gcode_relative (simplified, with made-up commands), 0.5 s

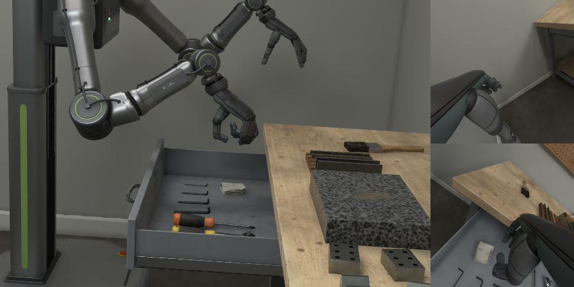R 554 -429 141, -10 -1 -99, 99 0 -10, 15, tips 21 33 128, 21 79 130, 7 52 88, -12 48 79, -26 46 71. L 729 265 270, 0 0 -100, -100 0 0, 114, tips 18 13 147, 25 -124 148, 5 -124 149, -15 -125 145, -33 -123 122. Camera 520 -2346 690, -1 96 -28, 100 2 6

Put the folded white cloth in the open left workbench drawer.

T1 G91 G1 X-12.0 Y0.2 Z44.5 A0.0 B0.0 C0.0 S14.6
